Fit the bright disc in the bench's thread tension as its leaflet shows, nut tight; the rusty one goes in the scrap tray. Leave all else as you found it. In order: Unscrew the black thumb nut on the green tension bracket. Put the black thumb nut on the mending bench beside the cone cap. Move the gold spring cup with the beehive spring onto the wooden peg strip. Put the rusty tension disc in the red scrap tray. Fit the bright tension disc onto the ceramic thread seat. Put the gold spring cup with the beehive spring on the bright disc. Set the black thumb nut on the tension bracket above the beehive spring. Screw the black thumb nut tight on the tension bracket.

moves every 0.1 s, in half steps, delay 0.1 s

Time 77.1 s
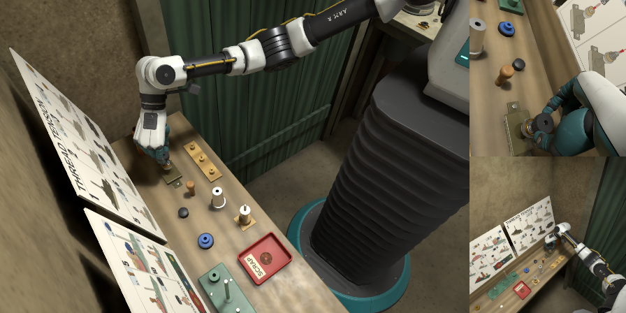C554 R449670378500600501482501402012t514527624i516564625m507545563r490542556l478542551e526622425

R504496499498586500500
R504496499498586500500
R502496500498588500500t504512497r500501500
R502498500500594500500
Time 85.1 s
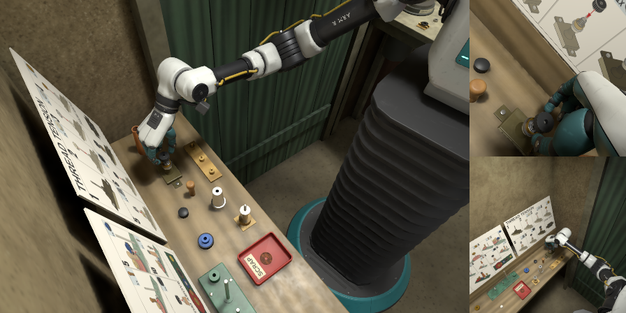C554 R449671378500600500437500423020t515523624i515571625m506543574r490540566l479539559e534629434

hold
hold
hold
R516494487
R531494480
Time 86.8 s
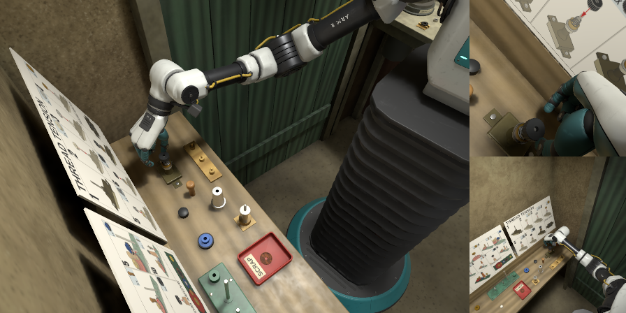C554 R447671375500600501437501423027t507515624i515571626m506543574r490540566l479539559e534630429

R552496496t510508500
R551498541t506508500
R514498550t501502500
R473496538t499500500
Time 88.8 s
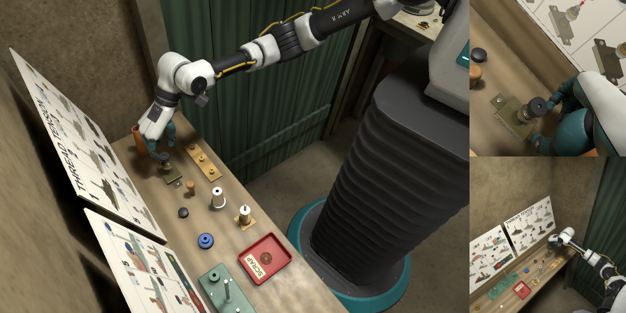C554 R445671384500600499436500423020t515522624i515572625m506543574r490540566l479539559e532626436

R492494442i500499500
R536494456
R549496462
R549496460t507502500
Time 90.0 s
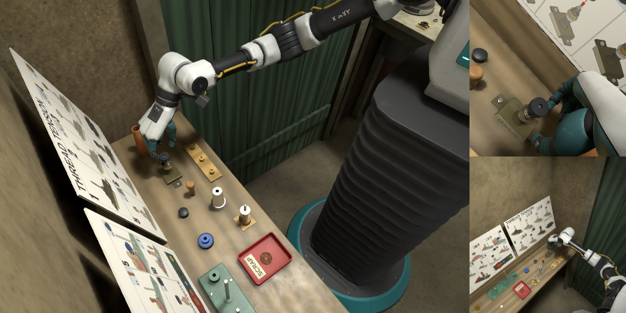C554 R448671384500600499436500423020t515522624i515572625m506543574r490540566l479539559e534626439

R512494457i500498500
hold
R503494495i500501500
hold
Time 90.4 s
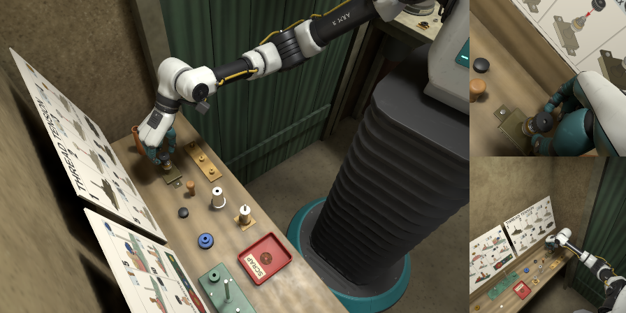C554 R449671378500600500436500423020t515522624i515571625m506543574r490540566l479539559e535629434

hold
hold
Rt500505500i500496500
R504496499
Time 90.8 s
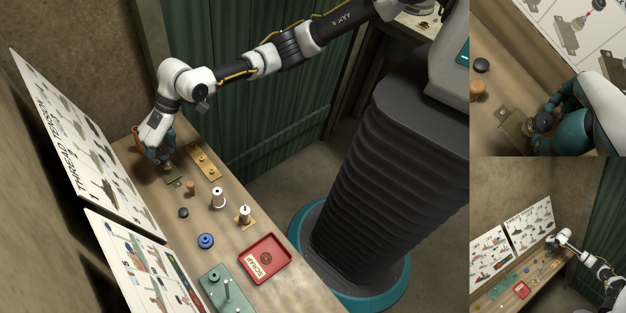C554 R449671378500600500436500423020t515522624i515571625m506543574r490540566l479539559e535629434

Ri500496500
Rt500504500i500495500
Rt500504500
Rt500504499
Rt501514496i502486496m500500498r500500497l500500498
Rt502524492i504476491m500500497
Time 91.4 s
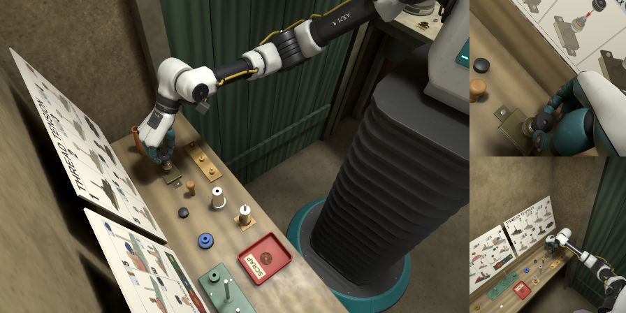C554 R449671378500600500436500423013t515527625i515567626m506543574r490540566l479539559e535629434

R502498500500520500500t503526490i505473489m500500497r500500497l501500497
R502498500500554500500t503528490i505472489m500500497r500500497
R504496497500576500500m500500497r500500497l501501497
R504496497502586500500t505527490i501473489m500500497r500500497
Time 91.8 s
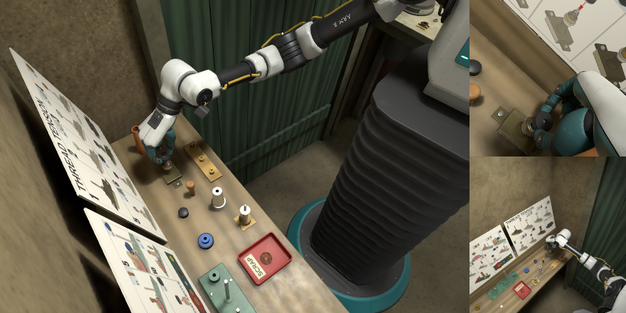C554 R449671378500600499419500441010t513529624i516565625m506543570r490540562l479539556e539633431

R502498500502586500500t507528489m500500497r500500497l500500498
R502498500500586500500t508528490m500500497r500501497l500500498
R502496498500582502500t509527490m500500497l500501498
R501496496502576502500t512527490i493475488m500500497r500501498l500501498
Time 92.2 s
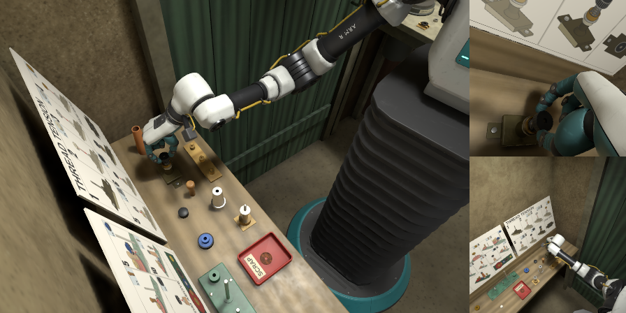C554 R449671379500600499400500501006t509531623i528561625m507543566r490541558l479540553e543639417

R502496498502572500500t515526490i492475488m500501498r500501498
R500496502502572500500t518526490m500501498l500501499
R504496507502556500500i502474489m500501499r500501499
R505496507502528500500
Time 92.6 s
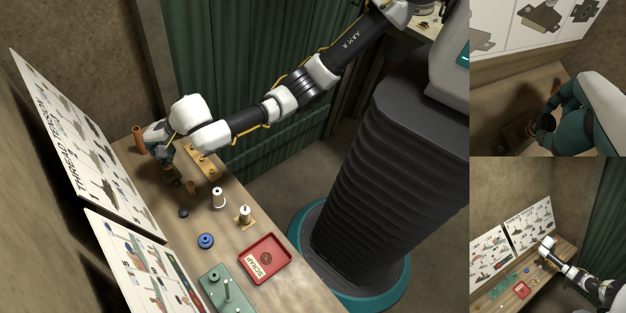C554 R448671377499600499414500551009t514530624i517564625m506544563r490542556l478541551e541637402

Rt504524490i503476490r499502499
Rt493509496i504478490
Rt492500500i503481491
R515492501t493496502i503485493m500500501r500500501
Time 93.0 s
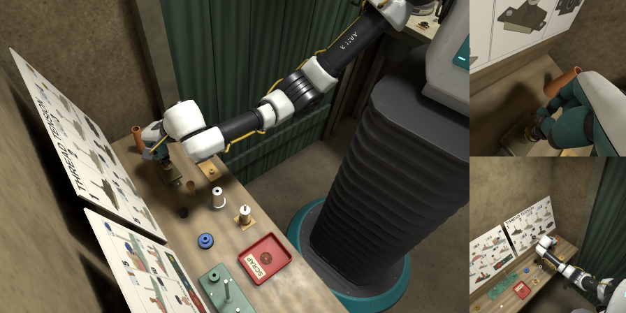C554 R447672378499600499418499557000t526554615i516558623m507545563r490543556l478542551e540637401

R506490501t491480507i501501499m500500502l501498502
R504484501t490466508i499520502m500499506r500499505l500499504
R504478501t490460508i498527502m500499510r500498505l500499505
R507476503t489459505r500499504l500499504
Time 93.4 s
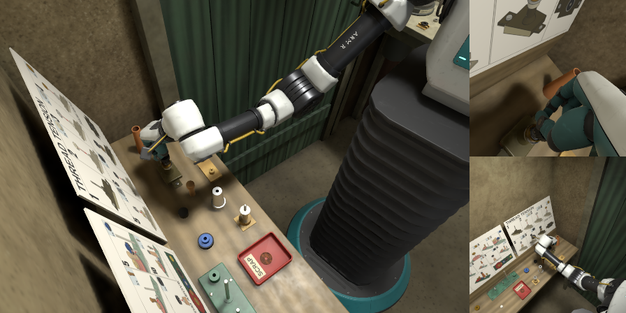C554 R447669378499600500418499557003t524539620i516569625m507544567r490542559l478540554e539635400

R502468500t492469501m500500505r500500502l500500502
R500456502495502503500t498491500r500500502l501500502
R507452507486508513500t501502500r500500502
R518458517480512520500t502506501r500500502
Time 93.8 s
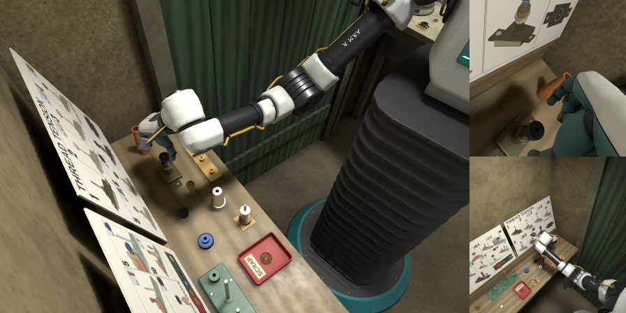C554 R447662378497600497419499558045t513504624i515584625m507543574r490542563l478540558e539636403

R525464524478514521500r500500502l500500501
R530476529478514521500l500500501
R532484526478514521500t500501500r500499501
R532490526478516521500r500499501
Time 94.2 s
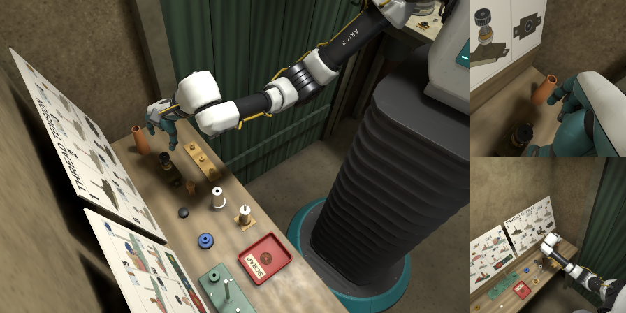C554 R452656383480596483426497567040t515509625i515584625m507543574r490541565l478540559e544640417

R530494527478516521500
R530496529478514523500
R533498530478514523500
R535500532478514521500
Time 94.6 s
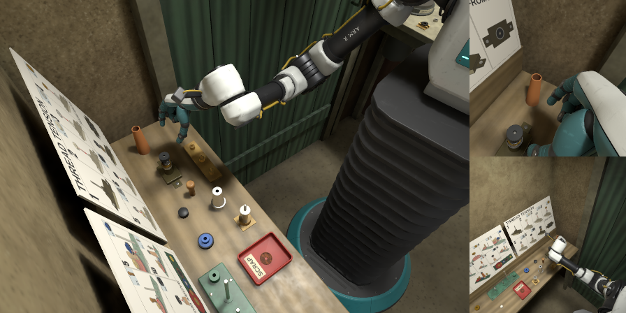C554 R456655387464589472433497574039t515509624i515584625m507543574r490541566l478540559e550642430

R535502534478514521500
R530500527481512516500
R515498511491506508500
hold
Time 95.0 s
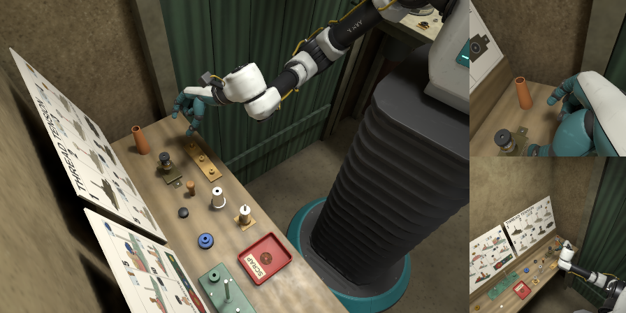C554 R463655395448577463442500581039t515509624i515584625m507543574r490540566l478540559e558640447

hold
hold
R502498498
R502498498500498500500t500505500i500493501
